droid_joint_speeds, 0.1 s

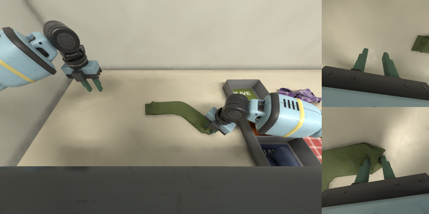R joints 88 56 -90 117 67 -72 112, 420 -239 815, 8 8 -99, -74 -66 -12, 28. L joints 102 48 -73 94 83 -99 45, 531 287 983, 1 0 -100, 1 -100 0, 36. Torso joints 444. Base. Head 0 54. Camera 165 0 1347, 59 0 -81, 0 -100 0

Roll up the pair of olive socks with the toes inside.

[0.00, -0.03, 0.00, -0.03, 0.01, -0.01, -0.01, 0.83, 0.00, 0.00, 0.00, 0.00, 0.00, 0.00, 0.00, 0.67, 0.000, 0.000, 0.000, 0.00, 0.00, 0.00]
